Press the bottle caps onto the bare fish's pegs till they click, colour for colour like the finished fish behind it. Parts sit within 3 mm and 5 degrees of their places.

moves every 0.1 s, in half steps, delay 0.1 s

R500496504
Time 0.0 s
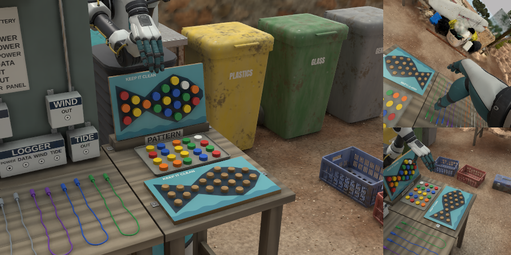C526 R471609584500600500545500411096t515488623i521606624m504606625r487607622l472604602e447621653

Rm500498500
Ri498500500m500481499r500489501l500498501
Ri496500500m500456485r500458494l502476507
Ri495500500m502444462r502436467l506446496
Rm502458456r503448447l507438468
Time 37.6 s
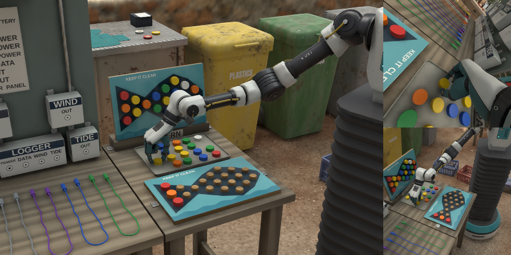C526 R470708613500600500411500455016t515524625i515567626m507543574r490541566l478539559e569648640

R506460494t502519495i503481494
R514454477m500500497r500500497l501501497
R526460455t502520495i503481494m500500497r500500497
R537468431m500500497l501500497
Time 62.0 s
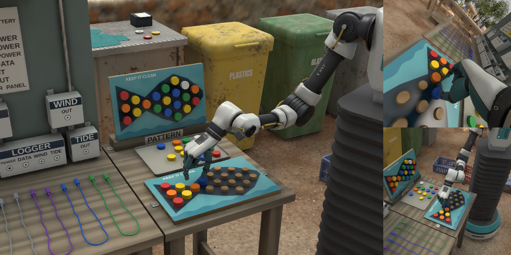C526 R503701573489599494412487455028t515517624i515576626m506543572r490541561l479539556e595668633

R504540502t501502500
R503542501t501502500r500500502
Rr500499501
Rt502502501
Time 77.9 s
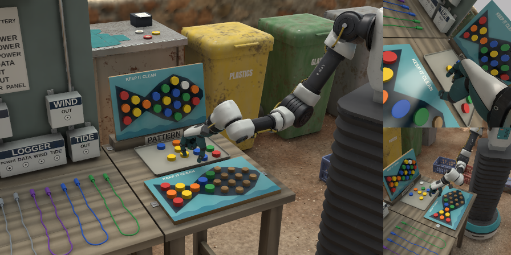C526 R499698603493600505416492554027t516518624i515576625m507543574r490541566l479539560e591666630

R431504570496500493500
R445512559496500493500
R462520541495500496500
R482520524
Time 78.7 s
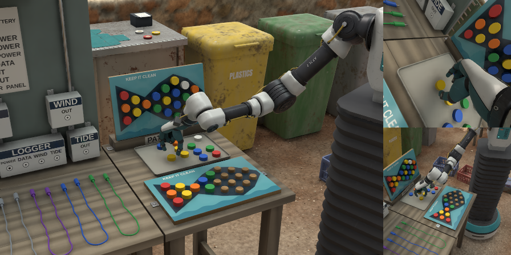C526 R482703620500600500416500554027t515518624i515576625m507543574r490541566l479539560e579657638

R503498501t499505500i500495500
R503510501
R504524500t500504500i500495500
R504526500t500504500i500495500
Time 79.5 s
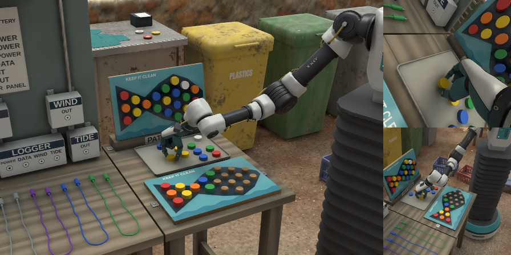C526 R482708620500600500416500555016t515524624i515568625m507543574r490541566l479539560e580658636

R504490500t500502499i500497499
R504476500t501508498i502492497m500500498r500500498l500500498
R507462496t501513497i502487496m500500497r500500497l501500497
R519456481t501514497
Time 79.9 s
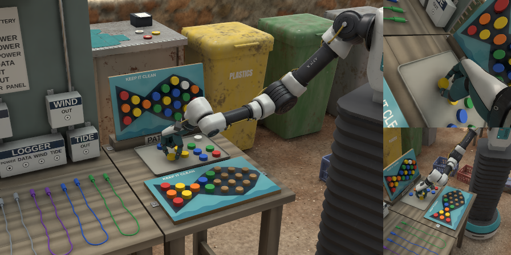C526 R483706620499600500416500555014t515525624i515565625m507543573r490541565l478539559e580658637

R533462467t501515497i501487497m500500497r500500497l501501497
R551468446t501515496i502486496m500500497r500500497
R563474431t501515496i502485496m500500497l500500498
R571482421t502516496i503483495m500500497r500500497l500500498
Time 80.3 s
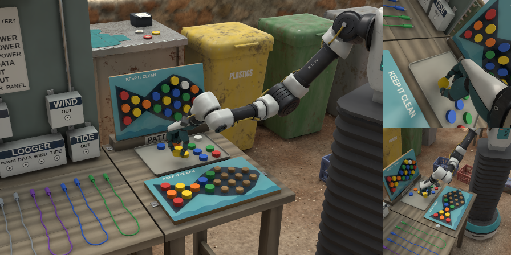C526 R490699612499600500416499555013t515526624i515565625m507544569r490541561l479540555e582660637

R571490421t501518495i503481494m500500497l500500498
R570496424t501519495m500500497r500501497l500501498
R570496424m500500497l500501498
R570496424m500500497r500501498l500501498
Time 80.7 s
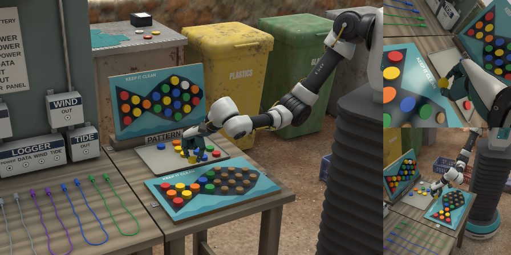C526 R503698596499600500416499555012t515527624i515565625m507544566r490541558l479541553e590666627

R569498422
R565500427m500501498r499501499l500501499
R559504436
R545514452
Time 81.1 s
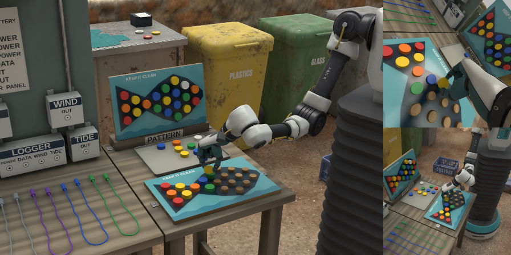C526 R516698581499600500416499555013t515527624i515565625m507544563r490542557l478542551e601669614

R530524469
R515518486
R507506496
hold
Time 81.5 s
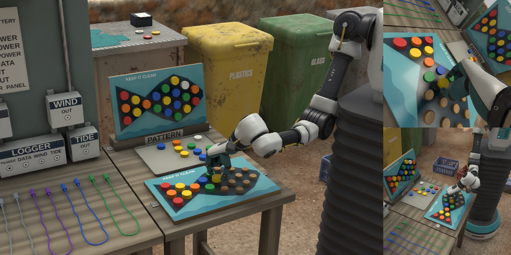C526 R521702576499600500416499555013t515527624i515565625m507545563r490542556l478542551e607670609

hold
R504498502499500498500
R506500506
R506512506
R504520502
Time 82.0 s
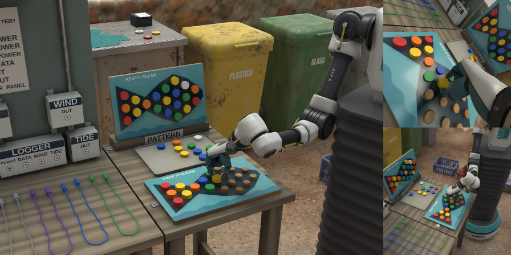C526 R522702576500600499416501555013t515527624i515565625m507545563r490542556l478542551e607670609

R503518501
hold
Rt503519494r500501499
hold
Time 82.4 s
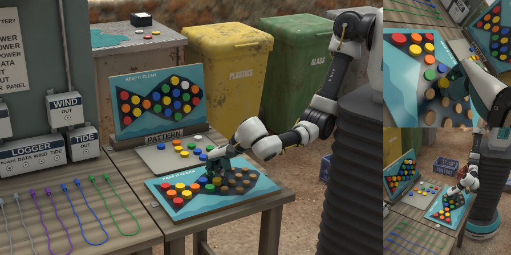C526 R522705576500600499416500555013t515527624i515565625m507545563r490542556l478542551e607670610

hold
R503498501t501510498i502490498
R503496501t499500500i500499500r500499500
R503494501t499498500i500502500
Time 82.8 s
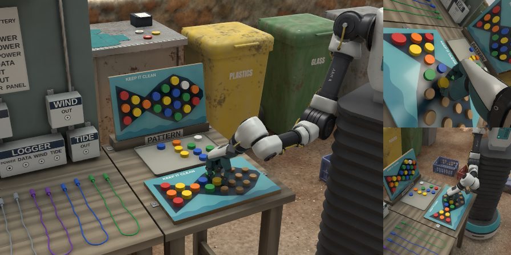C526 R522705576500600499416500555013t515527624i515565625m507545563r490543556l478542551e607670610

R502490499t500496500i500504500
R500478500503500505500t500491500i500510500m500499503r500499502l500499501
R497468502508500512500i500510500m500499506r500499503l501498505
R480472513511500517500t500495500i500506500r500499507l500499503
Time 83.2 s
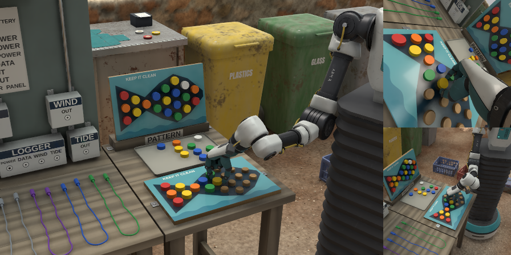C526 R522704576499600500416499555020t515522624i515570626m507544563r490542556l478542551e607670610

R465484520512500518500m499500506r500499506l501499506
R470504519m499500506l501499504
R487520509503500505500r500500502
R501528502m500500503r500500502l500500502
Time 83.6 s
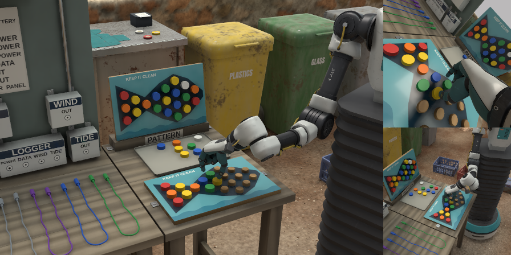C526 R516701580489599507417487554028t515517624i515576626m506543571r490540563l479540557e606670610

R506536501r500500502l500500501
R504538502t502503501l500500501
Rr500500501
Rt502502501
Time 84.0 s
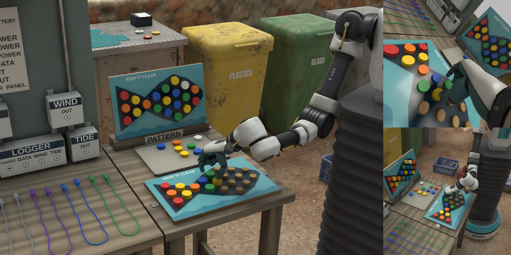C526 R516701580488599505417487554028t514516623i515576626m506543574r490540565l479539559e605670611

hold
Rt503502502
hold
R502518503t504503502
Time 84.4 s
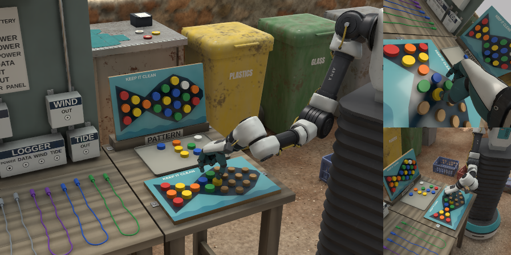C526 R516701579489599505417488554028t513517624i515576626m506543574r490540566l479539559e605670611

R502490503
R493474514t504502501
R479472530504500502500t502502500
R465482553500498500500t499499499
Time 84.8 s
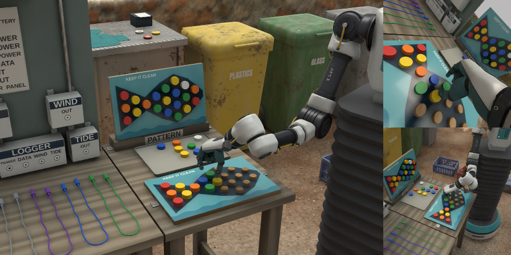C526 R514699581490599507417488554026t517519626i515576626m506543574r490540566l479539559e605670611

R452492574498496497500t498498499
R442494587498496497500t498498499
R435496592498496497500
R434496590498496497500
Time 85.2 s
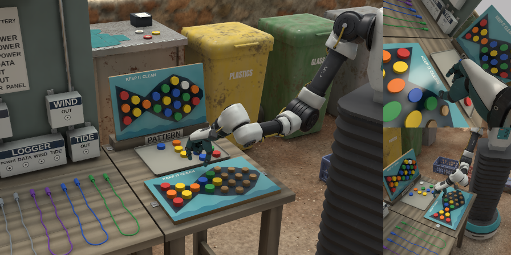C526 R504698596492600505415490552027t516518625i515576626m506543574r490540566l479539559e596669623

R435496592497498495500
R439496589497498495500
R439496589498498497500
R435494592498496497500
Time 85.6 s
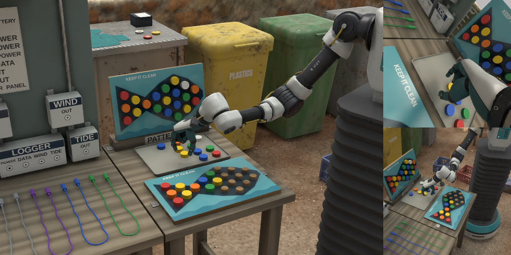C526 R491698614495600503414495551027t515517625i515576626m506543574r490540566l479539559e586663639

R437496591498496497500
R438498588498496497500
R443504582498498497500
R452510569498498497500
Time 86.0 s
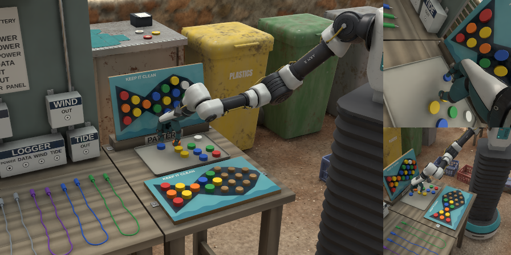C526 R478699632498600501413498548027t515517625i515576626m506543574r490540566l479539559e578654649

R467520548498498497500
R483520525
R497510509
hold
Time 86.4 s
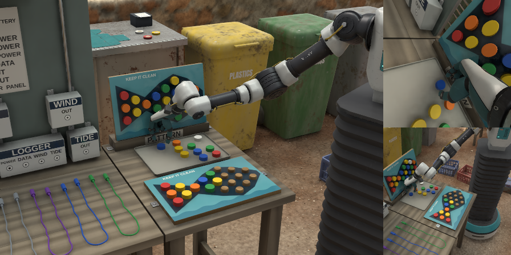C526 R472702641501600500412501548027t515517625i515576626m506543574r490540566l479539559e573650649

hold
R504512500501498502500t500506500i500494500
R504524500
R504528500i500494500
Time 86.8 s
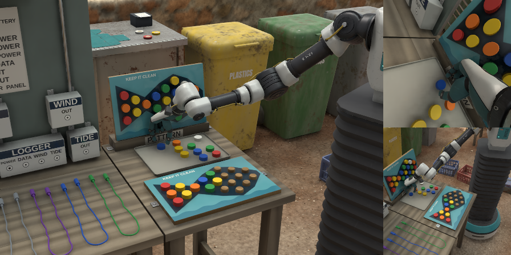C526 R472704641500600500412500547024t515520625i515574626m506543574r490540566l479539559e573650649

R502518499t500505500i500494500
R502510499t500504500i500494500
Rt500504500i500494500
Rt500501499i500498499
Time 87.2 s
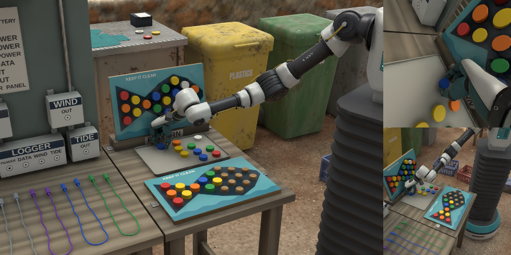C526 R472708641500600500412500547016t515525625i515568626m506543574r490540566l479539559e574651647

R504492500t500508498i501491498m500500499r500500499l500500499
R503476498t501516496i502484495m500500497r500500497l500500497
R506460494500498500500t502521494i503480493l501500497
R518456479500488500500i503481494m500500497r500500497
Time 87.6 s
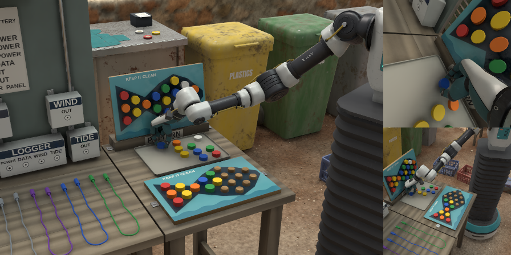C526 R472706641500600500412500547014t515526624i515566625m506543572r490540564l478539558e574651647

R533460462500478500500t501521494i503481494m500500497r500500497l501501498
R548466438500472500500m500500497l501500498
R560472423500472500500m500500497r500500497l500500498
R565484413500472500500m500500497r500500497l500500498
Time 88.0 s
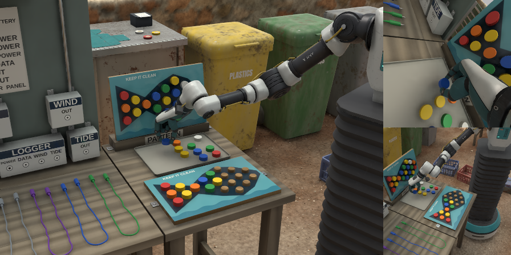C526 R479699632499600501406499533013t515526624i515566625m506544568r490540561l479540555e577652654

R565492413500472500500
R566496410499472498500t502520494m500500497r500501498l500501498
R565496413499472498500
R564496411499470498500
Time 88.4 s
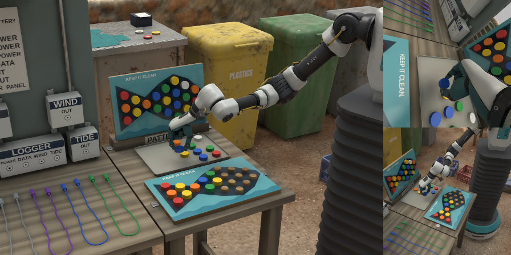C526 R491698615499600500401499515013t515526624i515566625m506544565r490540558l479540553e584657655

R563498414500470500500m500501498r500501499l500501499
R565498413500472500500
R567498412500472500500
R564496411500472500500r499501499
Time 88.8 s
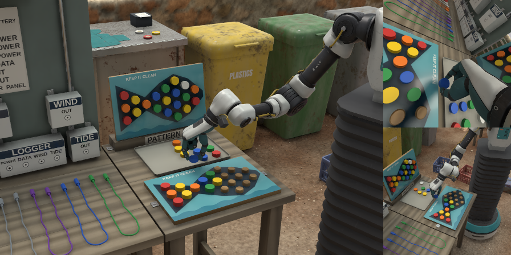C526 R504698597499600501400499495014t515526624i515566625m506544563r490541557l478542552e591664647

R562496412500472500500
R562496412499472498500
R563498414499472498500
R562502419498472501500
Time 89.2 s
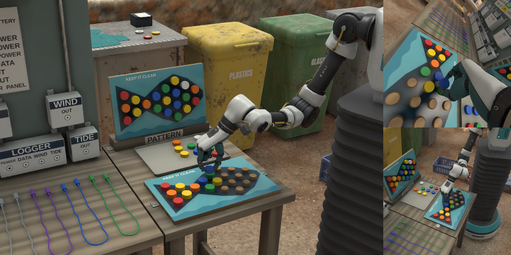C526 R516698580500600500403500475014t515526624i515566625m506545563r490542556l478542551e600671635

R557506425498472501500
R542516444500474500500
R527522464500478500500
R514518484
